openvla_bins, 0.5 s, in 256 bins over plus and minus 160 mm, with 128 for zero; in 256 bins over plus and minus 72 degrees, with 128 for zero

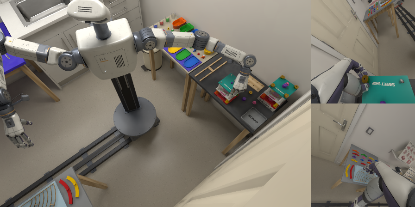R -621 150 950, 6 47 88, 30 83 -46, 96, tips 15 -12 123, 21 106 124, 4 106 125, -13 107 122, -28 104 102. L 514 -81 1269, 5 47 88, 39 -82 41, 18, tips 15 -29 124, 24 -63 126, 6 -61 125, -10 -43 56, -22 -41 51. Base. Camera 1276, -6 -47 -88

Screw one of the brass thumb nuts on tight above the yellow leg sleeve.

128 128 128 128 128 128 255 128 128 128 128 128 128 128 128 128 128 128 128 128 128 128 128 128 129 127 117 107 75 128 137 129 129 118 129 128 121 129 128 129 129 128 128 128 128 128 128
